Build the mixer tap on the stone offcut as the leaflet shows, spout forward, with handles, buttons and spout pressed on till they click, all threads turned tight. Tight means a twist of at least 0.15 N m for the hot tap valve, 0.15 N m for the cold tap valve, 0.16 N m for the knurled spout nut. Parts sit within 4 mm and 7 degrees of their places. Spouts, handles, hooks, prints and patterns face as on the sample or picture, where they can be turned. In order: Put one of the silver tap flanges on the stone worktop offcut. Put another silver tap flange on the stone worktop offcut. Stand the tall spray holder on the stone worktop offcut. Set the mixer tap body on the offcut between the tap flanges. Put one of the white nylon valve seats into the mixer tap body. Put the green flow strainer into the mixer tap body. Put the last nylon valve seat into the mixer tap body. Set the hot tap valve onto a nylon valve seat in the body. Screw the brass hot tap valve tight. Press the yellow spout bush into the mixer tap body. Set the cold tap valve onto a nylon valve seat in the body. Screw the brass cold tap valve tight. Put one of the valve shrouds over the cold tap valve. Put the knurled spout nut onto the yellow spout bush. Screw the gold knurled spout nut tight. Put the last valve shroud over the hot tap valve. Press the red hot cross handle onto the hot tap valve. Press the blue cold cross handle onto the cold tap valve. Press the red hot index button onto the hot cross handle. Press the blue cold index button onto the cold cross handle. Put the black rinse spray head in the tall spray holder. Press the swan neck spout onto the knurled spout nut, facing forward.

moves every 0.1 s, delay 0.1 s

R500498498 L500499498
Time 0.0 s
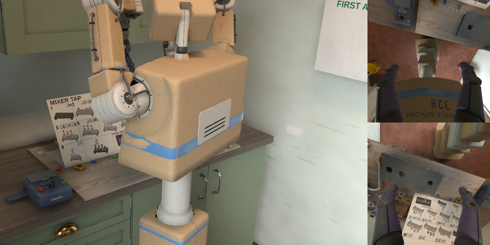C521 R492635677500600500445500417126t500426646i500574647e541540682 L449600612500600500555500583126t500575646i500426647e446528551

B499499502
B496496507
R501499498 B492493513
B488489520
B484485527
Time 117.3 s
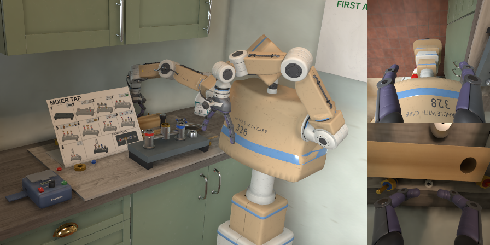C521 R443703793500600500425501434032t500475630i500524631e491623753 L540648618500600500434500575126t500575646i500426647e599575600

R503498499
hold
hold
R503503499
R503509499t500502500i500499500
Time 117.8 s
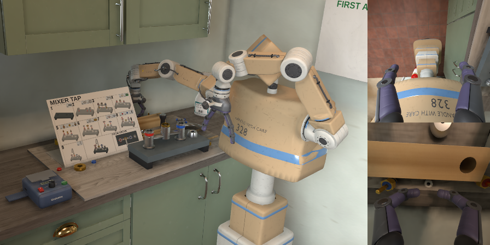C521 R443703792500600500425500434032t500475630i500524631e491623753 L539648618500600500434500575126t500575646i500426647e599575600

R503515499t500504500i500496499
R503517499i500497500
R503515500i500498499
R503511500i500499500
R503505499i500497499
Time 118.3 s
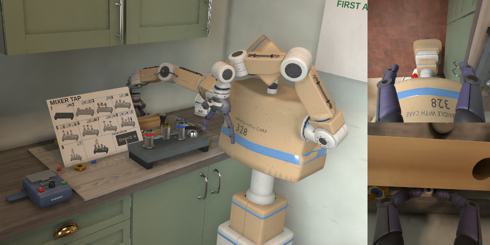C521 R443711793500600500425501434025t500479630i500521630e491627753 L539648618500600500434500575126t500575646i500426647e599575600

Rt500498500i500501500
Rt500500501i500500501
Rt500505500i500496501
Ri500496501
Rt500505500i500495500
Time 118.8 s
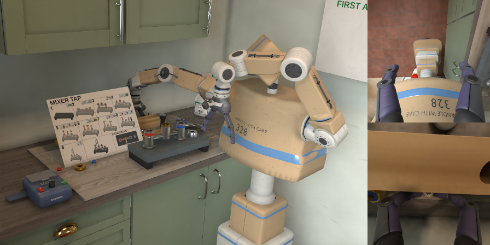C521 R443713793500600501425501434020t500481630i500519631e491628754 L539648618500600500434500575126t500575646i500426647e599575600

Rt500498500i500499500
Rt500500499i500496498
Rt500502498i500494497
hold
Rt500504498i500495498
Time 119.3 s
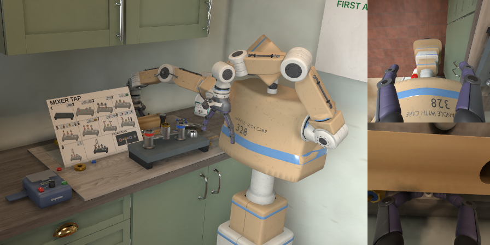C521 R443713793500600500425500434017t500482630i500516630e491628754 L539648618500600500434500575126t500575646i500426647e599575600

Ri500495498
Rt500503499i500496499
hold
R503497499t500503499i500495498
R503493499t500504499
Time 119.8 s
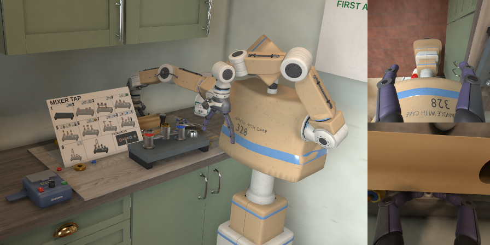C521 R443713793500600501425500434016t500483629i500515630e491628754 L540648618500600500434500575126t500575646i500426647e599575600

R503486499
R501475498503501499500i500495498
R499464498506501497500t500504498
R499457497509500494500
R499453497511500493500
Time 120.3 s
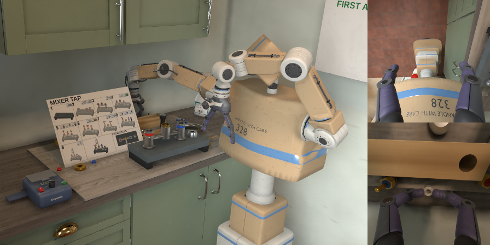C521 R442701793503600506425507434014t500484630i500515630e490623751 L540648618500600500434500575126t500575646i500426647e599575600

R499455496511501494500
R500461497509501495500
R502472498506500496500
R502482499503500498500
R502491499
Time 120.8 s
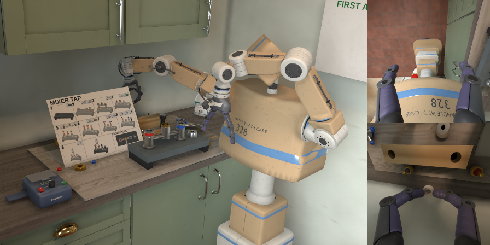C521 R441682792512597522426524437014t500484630i500515630e485614740 L539648618500600500434500575126t500575646i500426647e599575600

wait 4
R503498500
hold
R503499500
hold
hold
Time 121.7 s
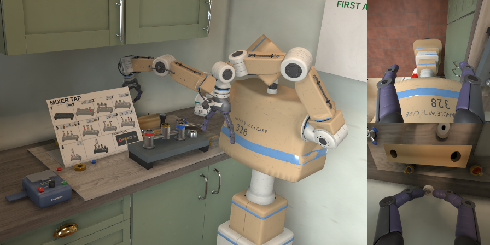C521 R441681792513597523426524438014t500484630i500515630e485614739 L539648618500600500434500575126t500575646i500426647e599575600

hold
B499503500
B498511500
B496522500
B494534500
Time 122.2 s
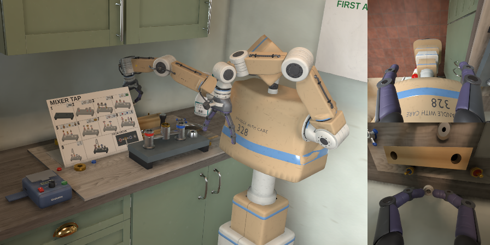C521 R443682791513597522426524438014t500484630i500515630e486614738 L541648617501600500434501575126t500575646i500426647e601575598

B492545500
B491552500
B490559500
B489562501
B488564501
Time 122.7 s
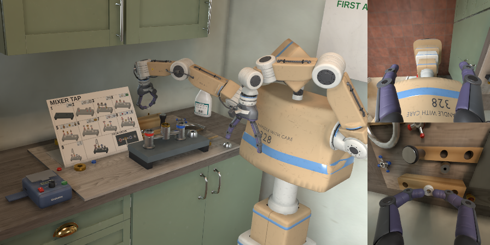C521 R465681773513597523426524438014t500484630i500515630e506613722 L564648599500600500434500575126t500575646i500426647e621575582

B488563500
B490559500
B491553500
R501499500 B492544500
B493535501
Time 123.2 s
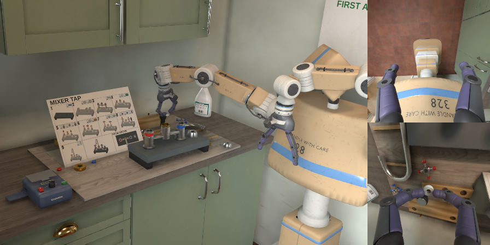C521 R490681752513597523426524438014t500484630i500515630e531614701 L589648579500600500434500575126t500575646i500426647e646575562

B496524501
B498511500
hold
hold
hold
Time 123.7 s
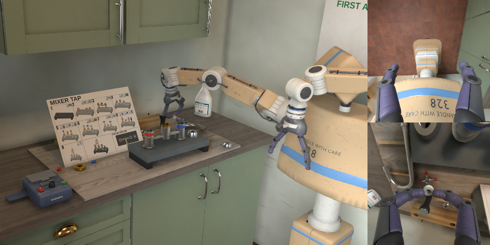C521 R497681747513597523426524437014t500484630i500515630e540615695 L595648574500600500434500575126t500575646i500426647e655575556

hold
hold
hold
hold
R505495496499500501500
